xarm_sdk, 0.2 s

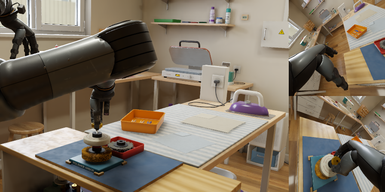R 577 -228 991, -1 0 -100, 89 46 -1, 28, tips 17 26 123, 26 70 125, 6 71 124, -13 42 57. L 616 74 1193, 0 0 -100, -100 0 0, 96, tips 17 13 122, 29 -106 123, 6 -107 125, -18 -107 121. Camera -351 -668 1291, 94 29 -19, 30 -95 4
right.set_servo_cartesian([577.2, -227.8, 991.2, -179.5, -0.5, 117.4])
right.set_gripper_position(250)
right.move_thumb(17.0, 25.6, 123.1)
right.move_index(25.6, 70.0, 124.7)
right.move_middle(5.6, 70.7, 124.2)
right.move_ring(-13.5, 42.2, 57.1)
left.set_servo_cartesian([615.9, 74.3, 1192.6, 179.9, 0.0, -90.0])
left.set_gripper_position(850)
left.move_thumb(16.9, 12.7, 122.0)
left.move_index(29.1, -106.0, 123.5)
left.move_middle(5.6, -106.9, 124.6)
left.move_ring(-18.0, -107.0, 121.0)

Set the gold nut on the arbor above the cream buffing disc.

right.set_servo_cartesian([577.4, -227.9, 986.0, -179.5, -0.4, 117.4])
right.set_gripper_position(117)
right.move_thumb(18.1, 38.9, 120.0)
right.move_index(24.8, 63.9, 123.2)
right.move_middle(5.6, 64.1, 122.2)
right.move_ring(-13.3, 41.8, 57.4)
left.set_servo_cartesian([616.0, 74.1, 1192.5, 179.9, 0.0, -90.0])
